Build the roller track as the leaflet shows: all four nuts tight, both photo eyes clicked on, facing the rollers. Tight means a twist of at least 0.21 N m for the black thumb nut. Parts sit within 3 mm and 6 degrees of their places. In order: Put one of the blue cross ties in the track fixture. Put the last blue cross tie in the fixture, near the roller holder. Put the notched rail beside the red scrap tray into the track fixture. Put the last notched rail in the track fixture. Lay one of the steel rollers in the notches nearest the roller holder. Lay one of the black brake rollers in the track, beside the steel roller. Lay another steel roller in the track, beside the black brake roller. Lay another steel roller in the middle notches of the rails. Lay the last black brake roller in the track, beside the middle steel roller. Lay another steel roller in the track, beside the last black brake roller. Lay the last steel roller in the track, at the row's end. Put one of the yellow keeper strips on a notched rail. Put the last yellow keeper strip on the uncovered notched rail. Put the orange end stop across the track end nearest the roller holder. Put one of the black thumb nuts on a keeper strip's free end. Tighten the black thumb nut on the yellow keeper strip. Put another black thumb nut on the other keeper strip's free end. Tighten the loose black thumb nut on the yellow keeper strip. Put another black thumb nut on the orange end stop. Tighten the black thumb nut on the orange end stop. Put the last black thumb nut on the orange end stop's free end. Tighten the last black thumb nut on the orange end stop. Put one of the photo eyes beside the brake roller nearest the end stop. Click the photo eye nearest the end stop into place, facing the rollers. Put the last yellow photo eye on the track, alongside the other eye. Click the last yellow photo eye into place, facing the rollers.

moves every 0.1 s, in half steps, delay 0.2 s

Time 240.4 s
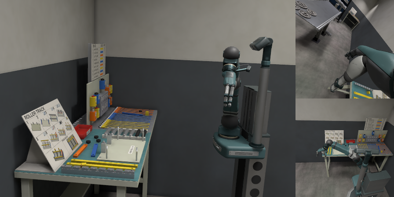C511 R595568587501600500467500406096t515488623i521606624m504606625e625559689

hold
R500496500
R500486500e500488500
R500474500e500472503
R500462500e500458503
R502452501e500458497
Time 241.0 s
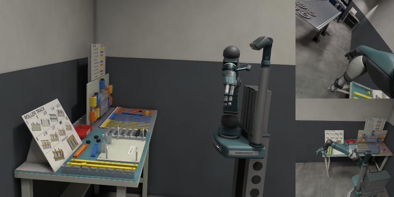C511 R595566586501600500467500406096t515488623i521606624m504606625e625559689

R500442500e496464489
R500446500e496462492
R499454502e498458499
R499458502e502456501
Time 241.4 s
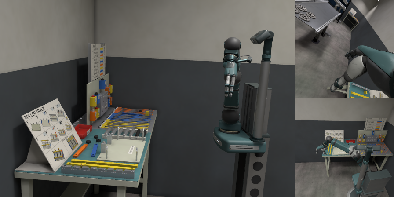C511 R595556587501600500467500406096t515488623i521606624m504606625e625551688

R500454500e500458500
R500454500e500456500
R500456500e500454500
R500456500e500454503
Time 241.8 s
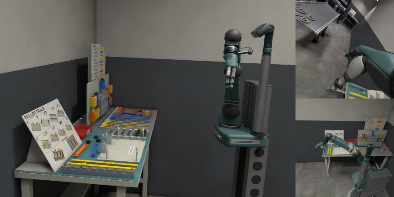C511 R595547587501600500467500406096t515488623i521606624m504606625e624542687

R500454500e500454500
R500454500e502454501
R502456501e500454503
R500456500e500454503
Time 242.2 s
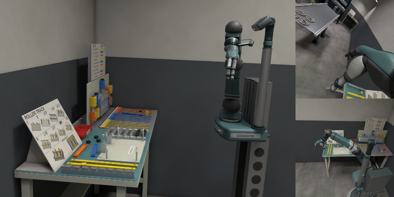C511 R595537587501600500467500406096t515488623i521606624m504606625e624533687

R500458500e502452504
R499464502e502448510
R500476503e504456511
R500488503e502478507
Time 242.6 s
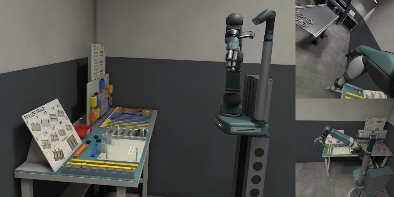C511 R595529586501600500467500406096t515488623i521606624m504606625e625523688

R500498500e500496500
hold
R500498500
hold
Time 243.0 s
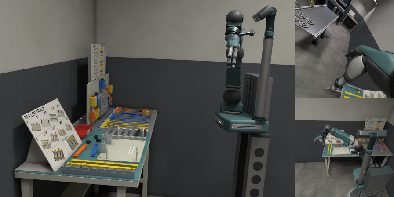C511 R595527587501600500467500406096t515488623i521606624m504606625e625518689

R498500503
R489506517500502500500
R480510538497506500500
R465518567497510500500
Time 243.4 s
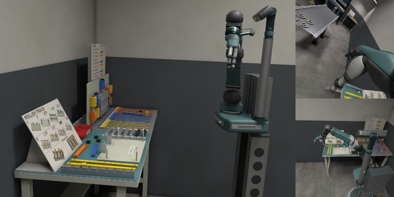C511 R594527587501600500467500406096t515488623i521606624m504606625e625518689

R452526589496514502500
R443532600496518502500
R442534602496520502500
R442534602499520502500
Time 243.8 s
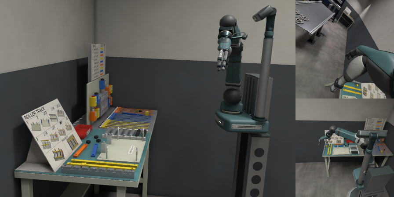C511 R587532601500600497460497409096t515488623i521606624m504606625e628509704

R439534602499520502500
R439532602498522503500
R438532604498522503500
R439532605498524503500
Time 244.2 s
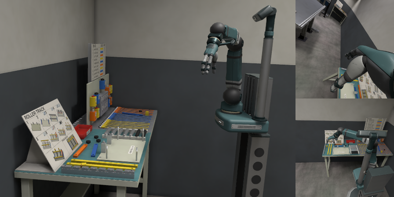C511 R575539621498600495447495415096t515488623i521606624m504606625e633504723

R438534604498524503500
R439534602499526502500
R440532601500524503500
R449526582500520503500
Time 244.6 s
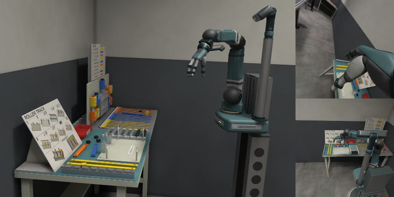C511 R564546641495600493434491426096t515488623i521606624m504606625e640502734

R464516558500514503500
R479508532
hold
R493500505500502500500
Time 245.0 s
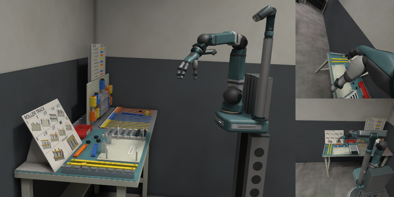C511 R556550655493599493425490435096t515488623i521606624m504606625e644502739

hold
R499500502500500500500
hold
Ri499500500m500493500
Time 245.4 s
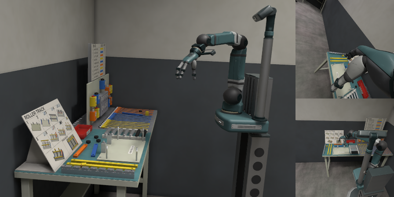C511 R555551656493599493424490435096t515488623i521606624m504606625e645502739

Ri497500500m500467494
Ri495500500m501445473
Ri495500500m502450457
Rm502473461
hold
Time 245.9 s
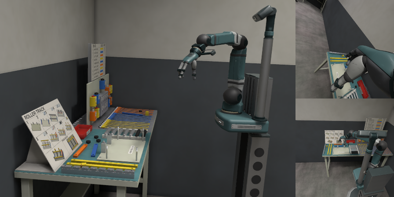C511 R555551656493599493424490435079t515488623i517605624m504559609e645502739

hold
Rm500500495
hold
B500500499
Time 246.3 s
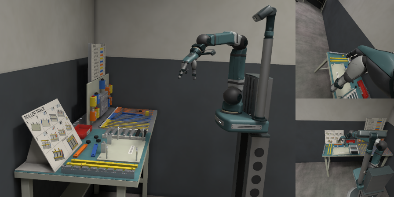C511 R555551656493599493424490435072t515488623i515605624m506543578e645502739

B500500493
B500500483
B500500470
R499500502 B500500459
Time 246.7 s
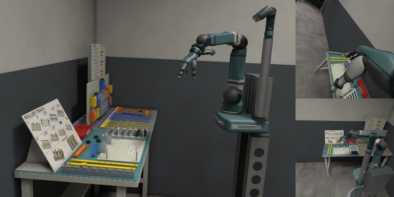C511 R554550657493599493424490436072t515488623i515605624m506544575e645502739

B500500449
R499498502 B500500440
B500500432
R499500502 B500500426
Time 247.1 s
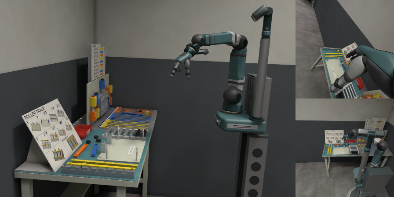C511 R545551670492599494416490446072t515488623i515605624m506544575e645502740

B500500422
B500500417
R500500503 B500500415
B500500415
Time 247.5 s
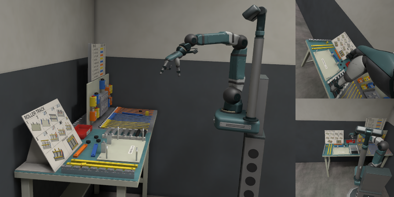C511 R533550695491599496407490465072t515488623i515605624m506544575e646502742

B500500417
R500498500500500500500 B500500420
B500500423
B500500430
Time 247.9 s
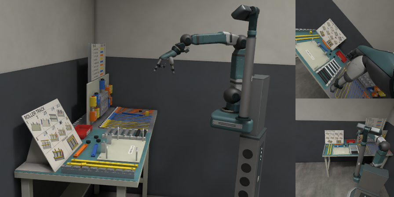C511 R527550725490599498401490488072t515488623i515605624m506544575e648502744

B500500437
R500500500 B500500446
B500500456
B500500466
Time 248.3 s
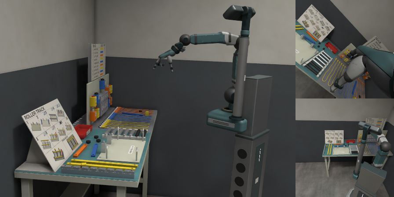C511 R527550750490599500401490507072t515488623i515605624m506544575e650502746

R500500500 B500500478
R501500498 B500500489
R500500497 B504500498
B514500500
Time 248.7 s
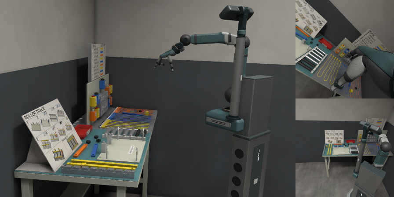C511 R529550761490599501402490516072t515488623i515605624m506544575e651502746

B526500501
B538500500
B549500500
B558500500
